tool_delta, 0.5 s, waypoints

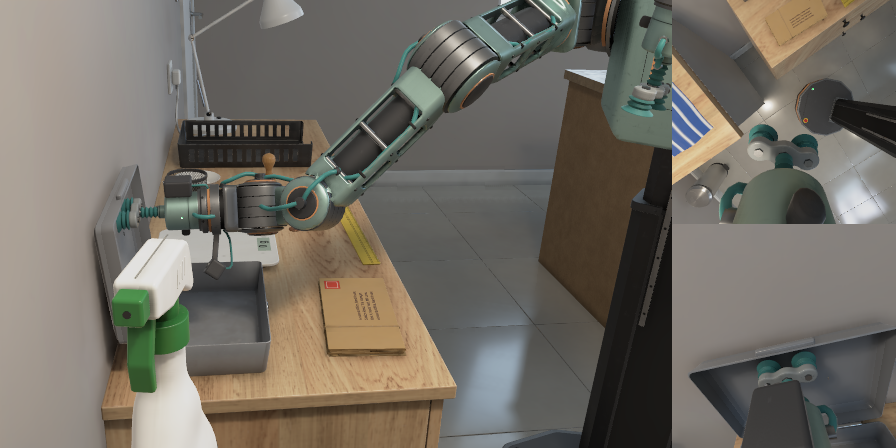R -278 343 846, -99 3 -16, -16 -1 99, 40. L 340 145 719, -12 99 10, 64 0 77, 40. Camera 535, 2 38 93, 100 -4 0

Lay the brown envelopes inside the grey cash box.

R480512329496436503500 L500500500
